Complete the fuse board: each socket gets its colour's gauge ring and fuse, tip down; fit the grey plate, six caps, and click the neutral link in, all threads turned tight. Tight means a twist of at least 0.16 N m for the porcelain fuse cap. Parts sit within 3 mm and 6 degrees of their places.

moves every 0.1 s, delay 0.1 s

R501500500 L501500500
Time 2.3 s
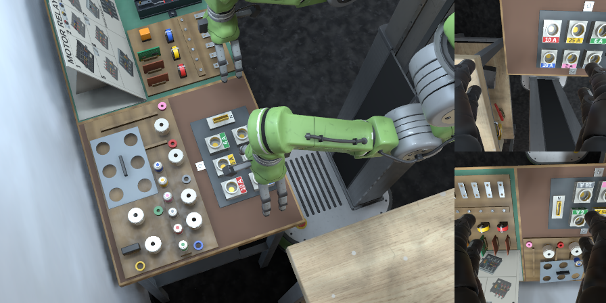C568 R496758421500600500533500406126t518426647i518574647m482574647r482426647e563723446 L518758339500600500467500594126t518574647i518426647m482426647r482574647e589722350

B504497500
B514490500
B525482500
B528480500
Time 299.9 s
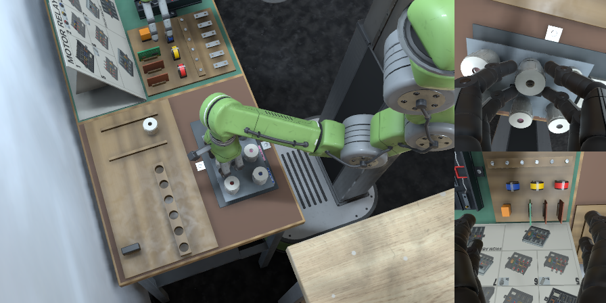C568 R453760451500600500533500406126t518426647i518574647m482574647r482426647e526723448 L497794364500600500433500575031t519524647i518476647m482477646r482523646e572744354

L501499500500443500500
L501500500500443500500
L501500500500443500500
L501500500500443500500
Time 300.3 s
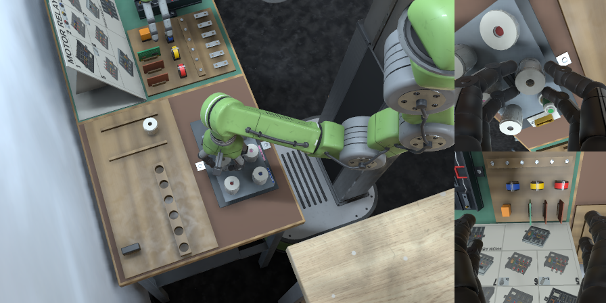C568 R453760451500600500533500406126t518426647i518574647m482574647r482426647e526723448 L497794364500600500400500499031t519524647i518477647m482477646r482523646e572747354

L501499500500443500500
L501499500500443500500
L501499500500443500500
L501500500500443500500
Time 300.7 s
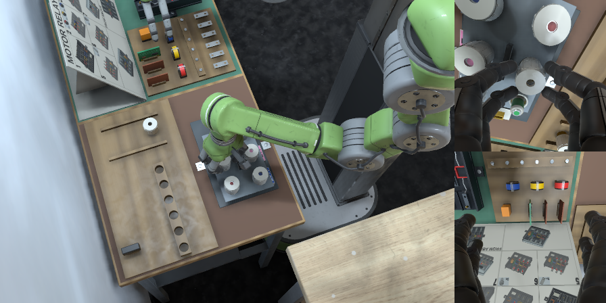C568 R453760451500600500533500406126t518426647i518574647m482574647r482426647e526723448 L497794364500600500434500425031t519524647i518477647m482477646r482523646e572748354

L501500500500443500500
L501500500500443500500
L501500499500443500500
L501500500500443500500
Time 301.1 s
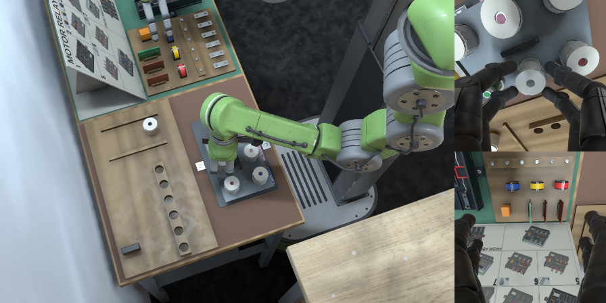C568 R453760451500600500533500406126t518426647i518574647m482574647r482426647e526723448 L497794364500600499513499401031t519524647i518477647m482477646r482523646e571750355

L501500500500443500500
L501499500500443500500
L501499500500443501500
L501500500500443501500t500499500i500501500
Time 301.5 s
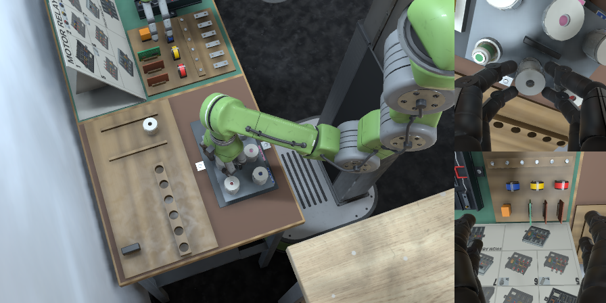C568 R453760451500600500533500406126t518426647i518574647m482574647r482426647e526723448 L497794364500600500583500444031t519524647i518477647m482477646r482523646e571752355

L501500500500443500500t500495500i500506500m500504500r500495500
L501499499500443500500
L501499499500449500500t500495500i500506500m500504500
L501500500500458501500t500497500m500504500r500496500
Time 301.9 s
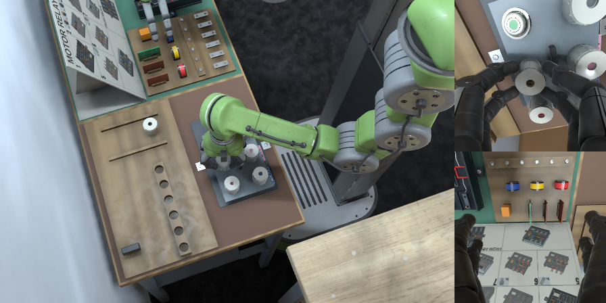C568 R453760451500600500533500406126t518426647i518574647m482574647r482426647e526723448 L497794364500600500597500524022t519519647i518481647m482480646r482520646e570752355

L501500500500473501500t500497499i500505498m500504499r500496499
L501500500500488500500t500492497i500512495m500511496r500488496
Lt500489495i500516493m500515494r500484494
Lt500492497i500512495m500511496r500488496
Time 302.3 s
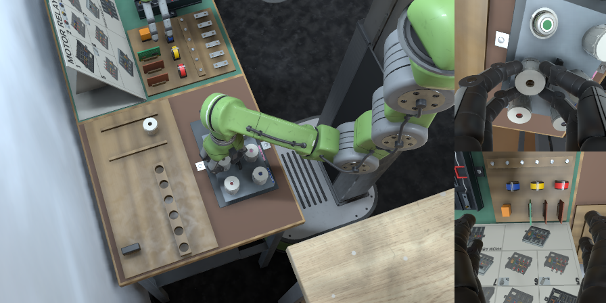C568 R453760451500600500533500406126t518426647i518574647m482574647r482426647e526723448 L497794364500600500584500555017t519517646i518484646m482482646r482517646e570753355

hold
L501499500500509500500r500489495
L501499500500523500500m500511496
L501499499500538500500
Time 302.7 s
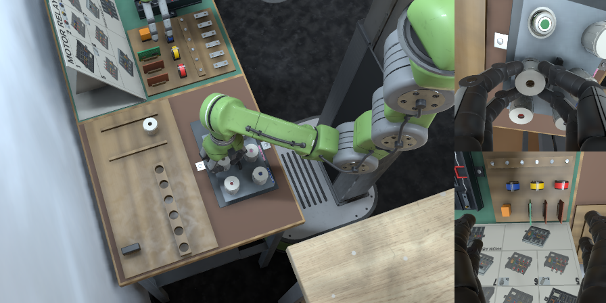C568 R453760451500600500533500406126t518426647i518574647m482574647r482426647e526723448 L497794364500600499591500541016t519516646i518484646m482483645r482517646e570753355

L501499499501549500500
L501499500501555500500t499492497i500513495m500511496r500488496
L501499500500557500500t499491496i500515494m500513495r500486495
L501499500500557500500t499489496i500517493m500515494r500484494
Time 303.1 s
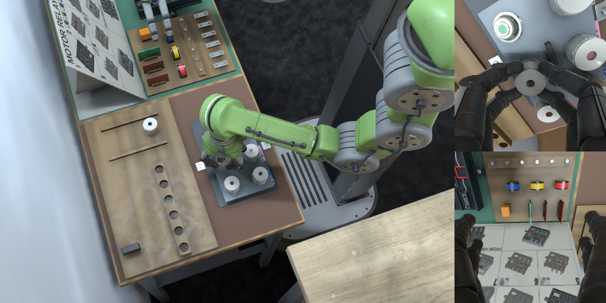C568 R453760451500600500533500406126t518426647i518574647m482574647r482426647e526723448 L497794364500600500594500465016t519516646i518484646m482483645r482517645e571752355

L501499500500557500500i500518493r500483494
L501499500500557500500
L501499500500557500500
L501499500500557500500
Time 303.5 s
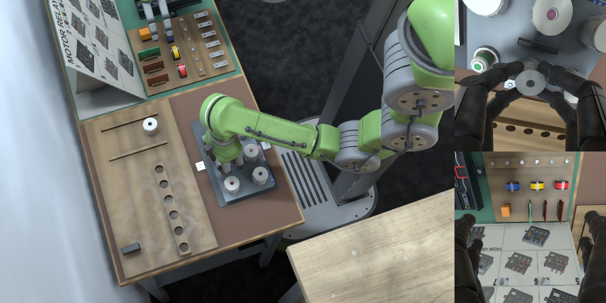C568 R453760451500600500533500406126t518426647i518574647m482574647r482426647e526723448 L497794364500600500536500407015t519516646i518485646m482484645r482516646e571750355

L501499500500557500500
L501499500500558500500t499490496i500516494m500514495r500485494
L501499500501557500500
L501499500500557500500t499491496i500515494m500513495r500486494
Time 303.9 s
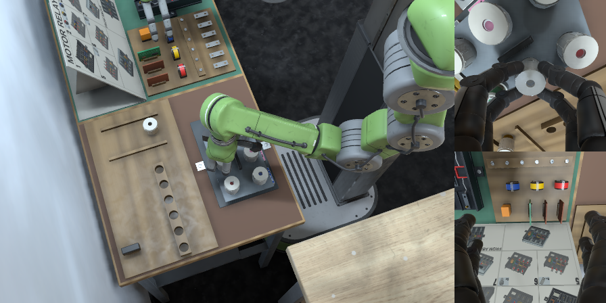C568 R453760451500600500533500406126t518426647i518574647m482574647r482426647e526723448 L497794364500600500454500411015t519516646i518485646m482484645r482516646e571749354

L501499500500557500500
L501499500500558500500i500514494m500512495
L501499500500557500500
L501499500500557500500i500515494m500513495
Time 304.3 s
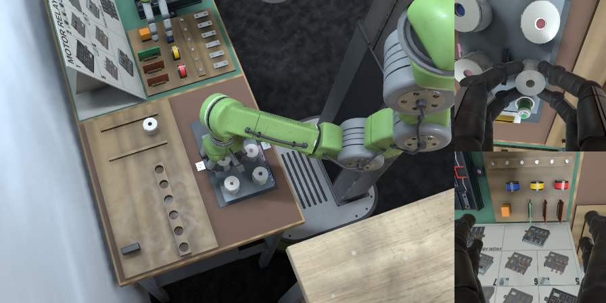C568 R453760451500600500533500406126t518426647i518574647m482574647r482426647e526723448 L497795364500600500403500476015t519516646i518485646m482483645r482516645e572747354

L501499500500557500500t499490496i500516493m500514494r500485494
L501499500500557500500i500517493m500515494r500484494
L501499500500557500500
L501499500501558500500
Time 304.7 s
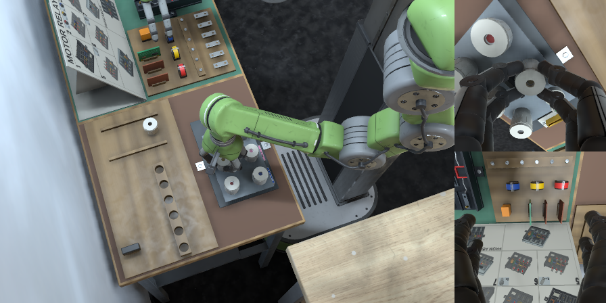C568 R453760451500600500533500406126t518426647i518574647m482574647r482426647e526723448 L497795364500600499417501556015t519516646i518485646m482483645r482516645e572745354

L501499500501557500500
L501499500500557500500
L501499500500557501500i500516494m500514495r500485494
L501499500500551500500t500495498i500508497m500507497r500493497
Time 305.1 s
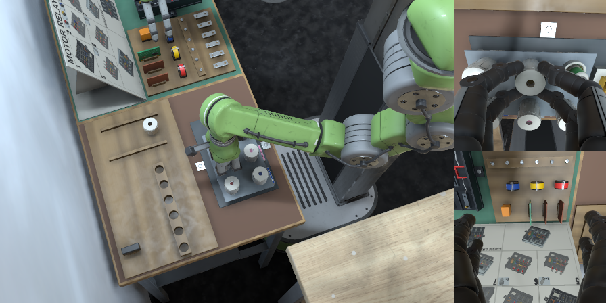C568 R453760451500600500533500406126t518426647i518574647m482574647r482426647e526723448 L497795364500600500488500599015t519516646i518485646m482483645r482516646e573742354

L501499500500542500500t500501500i500500501m500500501r500500501
L501499500500528500500i500499500m500499500r500501500
L501499500500512500500t500502500i500499500m500498500r500501500
L501500500t500502500i500499499m500498499r500502499
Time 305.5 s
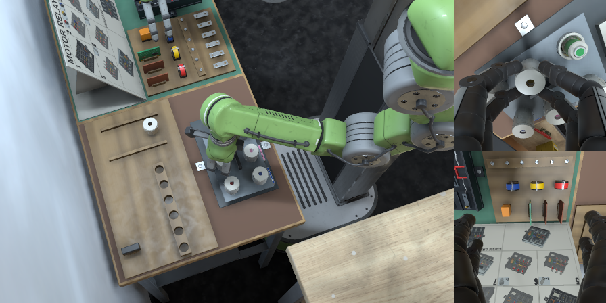C568 R453760451500600500533500406126t518426647i518574647m482574647r482426647e526723448 L497795364500600499530500595019t519518646i518482647m482482646r482519646e573741354

Lt500503500i500498500m500497500r500503500
Lt500504500i500496499m500496500r500504500
Lt500502500m500497500r500503500
L501499500500495500500t500502500i500496500m500499500r500501500
L501499500500482500500t499501500m500499500r500501500
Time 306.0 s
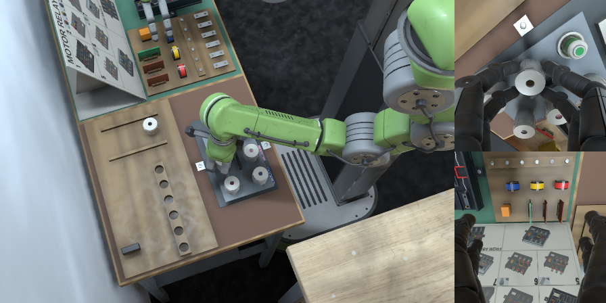C568 R453760451500600500533500406126t518426647i518574647m482574647r482426647e526723448 L497795364500600499529500596027t519521646i518479646m482478646r482522646e573741354

L501500500500467501500t499502501m500499501
L501500500500454501500
L501499500500446500500
L501499500501444500500r500501501
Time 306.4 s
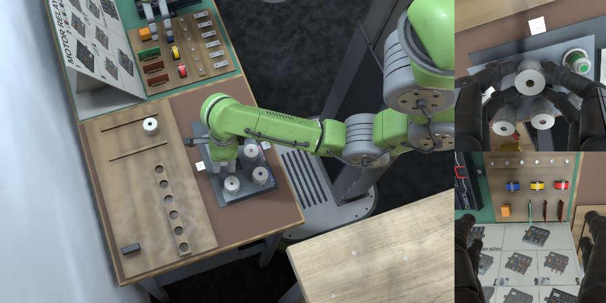C568 R453760451500600500533500406126t518426647i518574647m482574647r482426647e526723448 L497795364500600500476500597030t518523647i518477646m482477646r482523646e573743354

L501500499500443500500
L502500500500443500500
L501500500500443500500
L501500500500443500500
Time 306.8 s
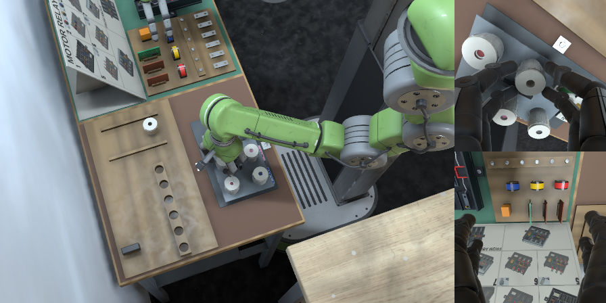C568 R453760451500600500533500406126t518426647i518574647m482574647r482426647e526723448 L497795364500600500411500546031t518523647i518477646m482477647r482524647e572745354

L501500500500443500500
L501499500500443500500
L501499500500443500500
L501500500500443500500
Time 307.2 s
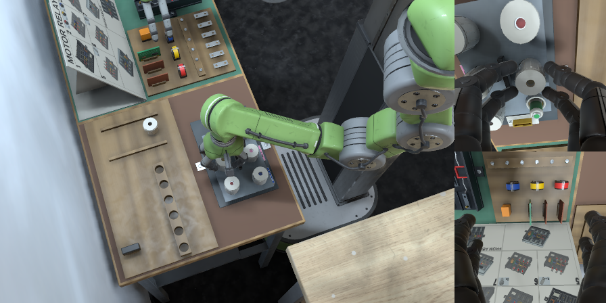C568 R453760451500600500533500406126t518426647i518574647m482574647r482426647e526723448 L497795364500600500407500464031t518523647i518477646m482477647r482524647e572747354

L501500500500443500500
L501499500500443500500
L501499500500443500500
L501500500500443500500
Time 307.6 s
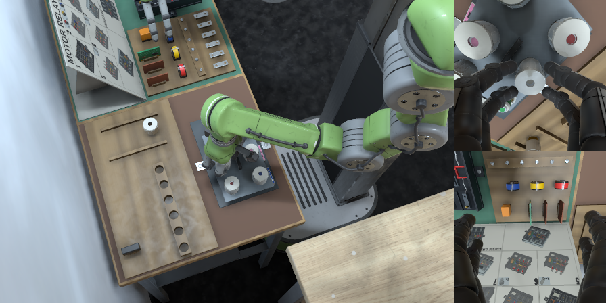C568 R453760451500600500533500406126t518426647i518574647m482574647r482426647e526723448 L497795364500600500465500406031t518523647i518477646m482477647r482524647e572749354

L501500500500443500500
L501500500500443500500
L501499500500443500500
L501499499500443500500
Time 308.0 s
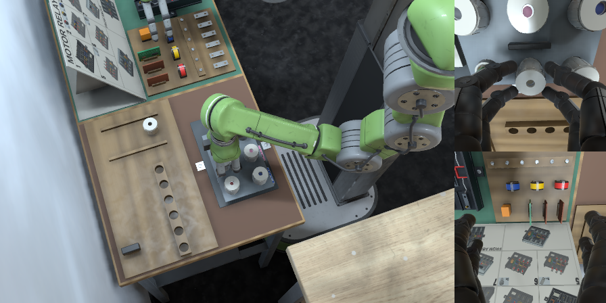C568 R453760451500600500533500406126t518426647i518574647m482574647r482426647e526723448 L497795364500600500547500412031t518523647i518477646m482477647r482524647e571751355

L501500500500443500500
L501500500500443500500
L501499500500443500500t500495500i500504500m500504500r500495500
L501499500500443501500t500494500m500505500r500494500
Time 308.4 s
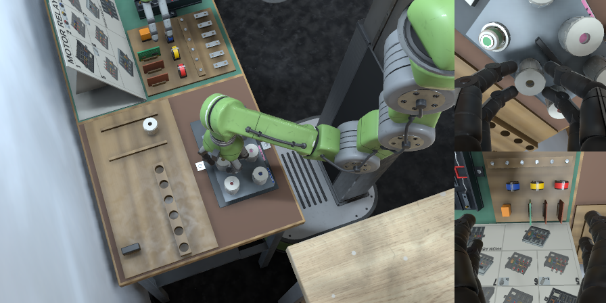C568 R453760451500600500533500406126t518426647i518574647m482574647r482426647e526723448 L497795364500600500597499477030t518523647i518477646m482477647r482524647e571752355

L501500500500446501500t500494500i500504500m500505500
L501500500500455500500t500499500m500501500r500499500
L501500499500468500500t500494498i500507498m500507498r500493497
L501499500500484500500t500489495i500514495m500515494r500486494
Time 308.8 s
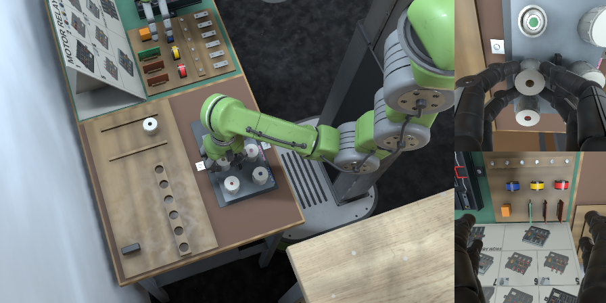C568 R453760451500600500533500406126t518426647i518574647m482574647r482426647e526723448 L497795364500600500588500547022t518518647i518481646m482480647r482519647e571753355

L501499500t500487495i500516494m500518493r500483493
Lt500491496i500512496m500513495r500488496
hold
hold
Lm500512496
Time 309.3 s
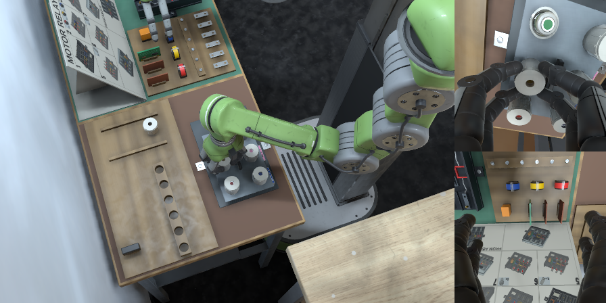C568 R453760451500600500533500406126t518426647i518574647m482574647r482426647e526723448 L497795364501600500584500554017t519516646i518483646m482483646r482516646e571753355

L501498500
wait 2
L501498500500515501500
L501498500500532501500
L501498500500546500500
L501498500500555500500t499491497i500512495m500512495
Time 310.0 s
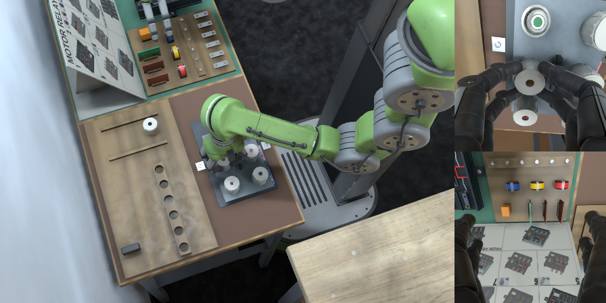C568 R453760451500600500533500406126t518426647i518574647m482574647r482426647e526723448 L497795364500600500597500526017t519516646i518483646m482483646r482516646e571752355

L501499500500559500500t499490496i500514494m500514494r500486495
L501499500500559500500t499488495i500516493m500516493r500485494
L501498500500559500500i500516493m500517493r500484493
L501498500500560500500r500484494
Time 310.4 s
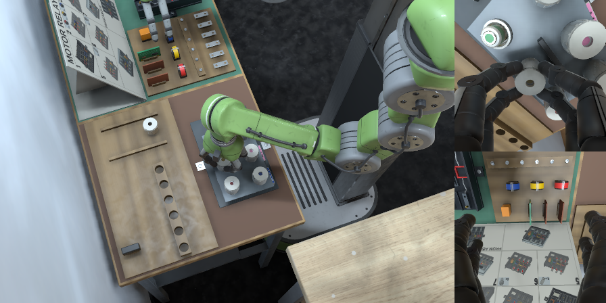C568 R453760451500600500533500406126t518426647i518574647m482574647r482426647e526723448 L497795364500600500582500443016t519516646i518483645m482484646r482516646e571751354

L501498500500560500500
L501498500500559500500
L501498500500559500500
L501498500500560500500
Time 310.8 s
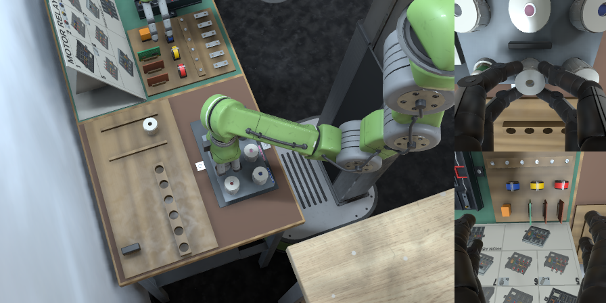C568 R453760451500600500533500406126t518426647i518574647m482574647r482426647e526723448 L497795364500600500509500400016t519516646i518484645m482484646r482515646e572750354

L501498500500560500500i501515494m501516493r501485494
L501498500500559500500
L501498500500559500500
L501498500500559500500
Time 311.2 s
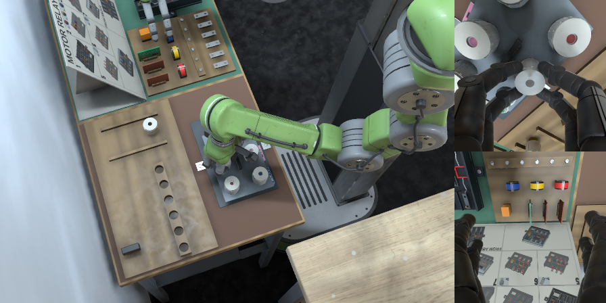C568 R453760451500600500533500406126t518426647i518574647m482574647r482426647e526723448 L497795364500600500429500430016t519516646i518484645m482484646r482515646e572748354

L501498500500560500500
L501498500500560500500
L501498500500560501500t499489496m501515494r501486495
L501498500500558501500
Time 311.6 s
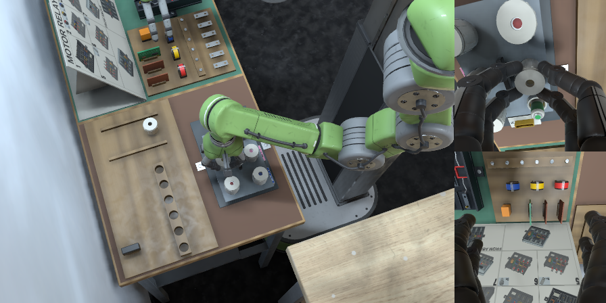C568 R453760451500600500533500406126t518426647i518574647m482574647r482426647e526723448 L497795364500600500401500511016t519516646i518483645m482484646r482515646e572746354

L501498500500553500500
L501498500500546500500t499490496i501514495m501515494r501486495
L501498500500534500500i501513495m501514494r501487495
L501498500500523500500t499491496i501512495m501513494r501488495
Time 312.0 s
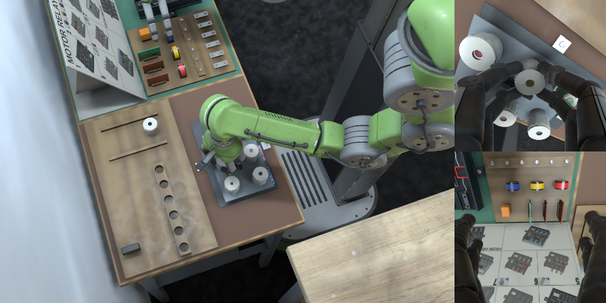C568 R453760451500600500533500406126t518426647i518574647m482574647r482426647e526723448 L497795364500600500433500574016t519516646i518483645m482484646r482515646e572744354

L501498500500518500500i501512496m501512495r501489496
L501498500500517501500t499492497i501512496m501512495r501489496
L501498500500517501500t499491497i501512496m501513495r501489496
L501498500500517500500i501513495m501513495r501489496
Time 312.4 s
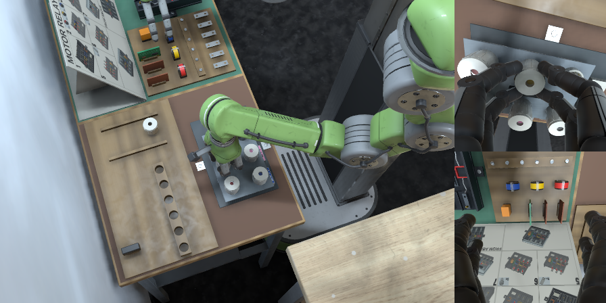C568 R453760451500600500533500406126t518426647i518574647m482574647r482426647e526723448 L497795365500600500456500590017t519516646i518483646m482483646r482516646e573743354

L501498499500517500500
L501498499500518500500t499493496i501512495m501512495r501490496
L501498500500518500500t499494497i501510496m501510496r501491496
L501498500500518500500i501509497m501508497r501492497
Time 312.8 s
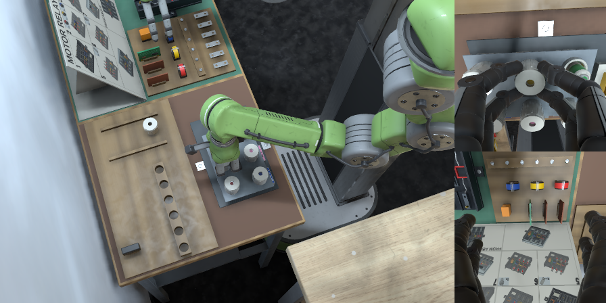C568 R453760451500600500533500406126t518426647i518574647m482574647r482426647e526723448 L497795364500600500481500598016t519515646i518483645m482484646r482516646e573742354

L501498500500518500500t499493497i501511496m501510496r501489496
L501498500500518500500t499491497i501514495m501513495r501486495
L501498500500518501500t499490496i501515494m501513494r501485494
L501498500500518501500i501515494m501512494r501485494
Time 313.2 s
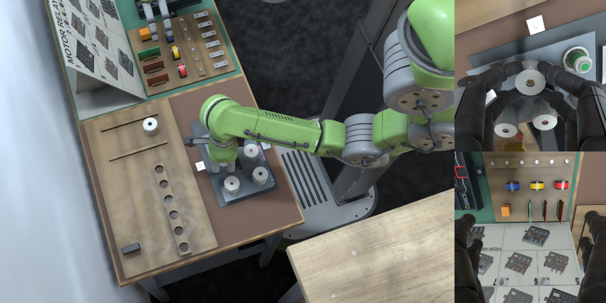C568 R453760451500600500533500406126t518426647i518574647m482574647r482426647e526723448 L497796364500600500506500600015t520515646i518483645m482485645r482516646e573742354

L500498500500518500500t498492497i501514495m501511495r501487495
L500498500500518500500t497494498i501512496m501508497r501489496
L500498500500514500500t497496498i502511496m502505498r502490497
L500498501500510500500t496497499i502509497m502502499r502492498
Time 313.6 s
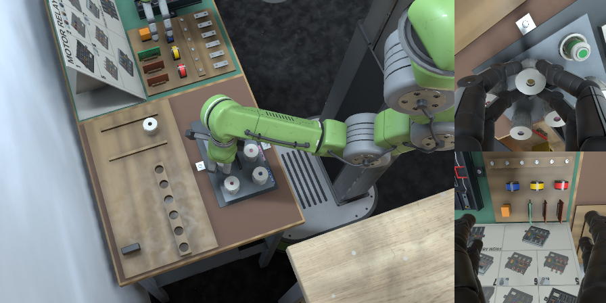C568 R453760451499600500533500406126t518426647i518574647m482574647r482426647e526723448 L497796364500600500530500596014t522513646i518483646m482488645r482516646e573741354

L500500501500496500500i502509496m502501499r502493497
Lt497497498i500509497m500503498r500492497
hold
hold
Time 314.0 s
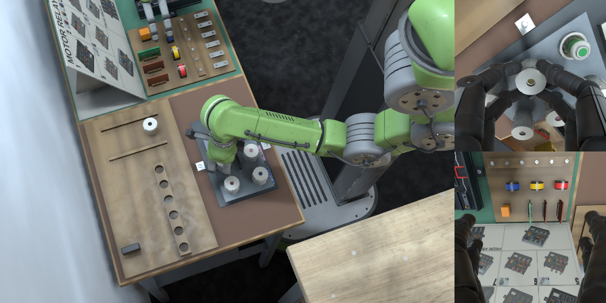C568 R453760451500600500533500406126t518426647i518574647m482574647r482426647e526723448 L497796364500600500527500596015t521514645i518482646m482487645r482515645e573741354

hold
L500500500500500500500
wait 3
L500499500500501500500t499498499i500505499m500503499r500496499
Lt500499500i500501500m500501500r500499500
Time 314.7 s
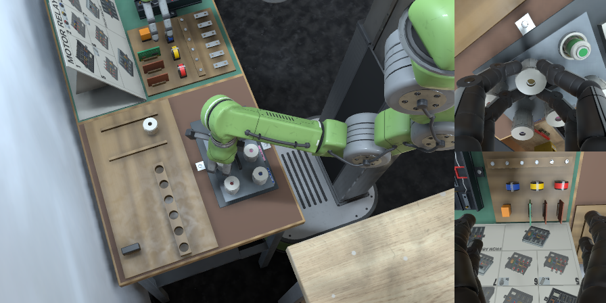C568 R453760451499600500533500406126t518426647i518574647m482574647r482426647e526723448 L497796364500600500527500596015t521514645i518482645m482488644r482515646e573741354

L501499500500501500500t500501500i500499500m500499500r500501500
Lt499502500i500498500m500498500r500501500
L500500501t499503500i500498500m500497500r500502500
Lt499503500i500497500m500496500r500503500
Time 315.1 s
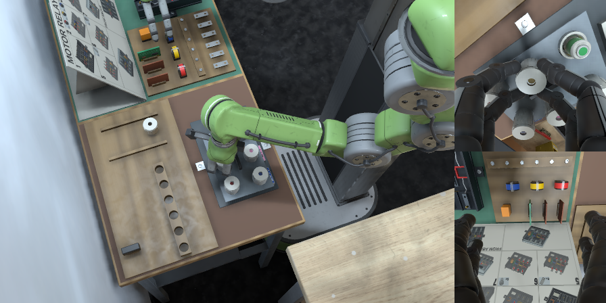C568 R453760451500600500533500406126t518426647i518574647m482574647r482426647e526723448 L497796364500600500528500596019t522516645i518481646m482487645r482516646e573741354

Lt498507500i500494500m500491500r500507500
Lt498508501m500489502r500509501
Lt497508501i500497501m500489502r500509501
Lt498503501i500500501m500495502r500504501
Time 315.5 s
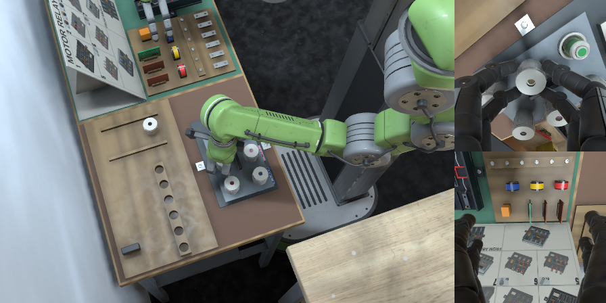C568 R453760451500600500533500406126t518426647i518574647m482574647r482426647e526723448 L497796364500600500528500596032t520523646i518475646m482477646r482523646e573741354

Lm500499500r500501500
Lt500499500m500502500r500499500
hold
Lm500501500r500499500
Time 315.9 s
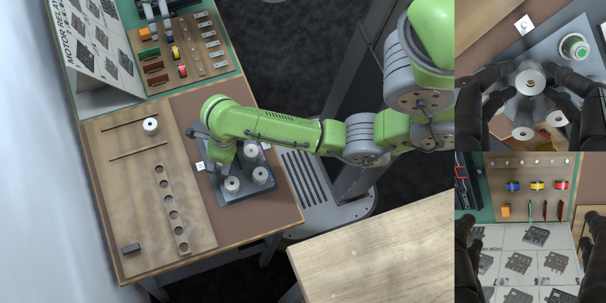C568 R453760451500600500533500406126t518426647i518574647m482574647r482426647e526723448 L497796364500600500528500596033t519525646i518476647m482476647r482525647e573741354

hold
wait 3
L501500499
hold
L501500500
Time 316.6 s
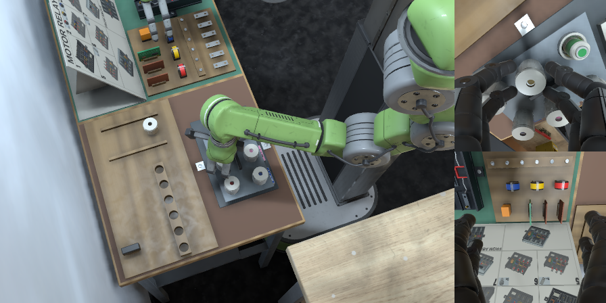C568 R453760451500600500533500406126t518426647i518574647m482574647r482426647e526723448 L497796364500600500528500596033t519525646i518476647m482476647r482525647e573741354

hold
L501498500
L501491500500498501500
L499483501500493501500
L490479506500477500500
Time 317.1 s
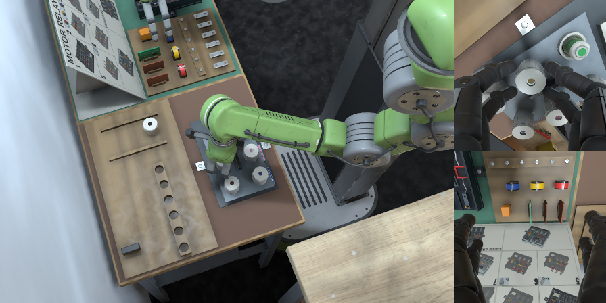C568 R453760451500600500533500406126t518426647i518574647m482574647r482426647e526723448 L497794364500600500525500597033t519525646i518476647m482476646r482525647e573740354

L480480512500461499500
L472486517500452500500
L468492519500448500500
L466497520500447500500
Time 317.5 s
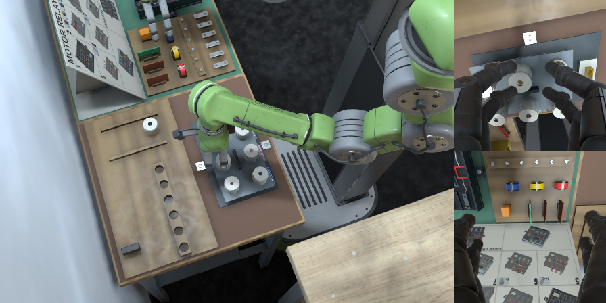C568 R453760451499600500533500406126t518426647i518574647m482574647r482426647e526723448 L488787370500600500468500595033t519525646i518476647m482476646r482525647e560740357

L466498520500447501500
L467498520500447501500
L467499519500447501500
L467499519500447501500
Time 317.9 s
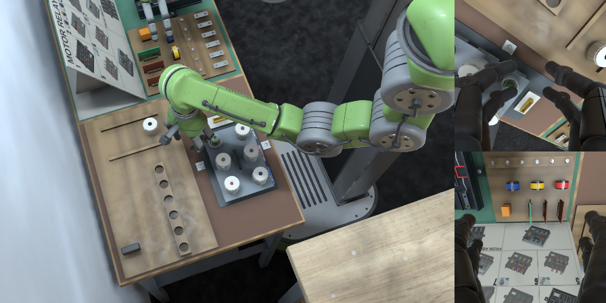C568 R453760451499600500533500406126t518426647i518574647m482574647r482426647e526723448 L473786379501600499410501544033t519525646i518476647m482476646r482525647e544739362

L467499519501447501500
L467500520501446501500
L467503519500447501500
L470508517500449501500
